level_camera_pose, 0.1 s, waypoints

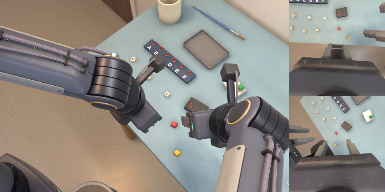R 67 579 221, -25 88 41, 97 19 18, 62. L -54 596 241, 18 97 14, 62 0 -78, 32. Camera 1573, -9 90 44, 100 10 0
R517645305475588541597519518062 L486649310518597514562500422032

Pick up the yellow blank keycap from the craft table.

R518650311469584544593517533062 L491655307522596517562500421032
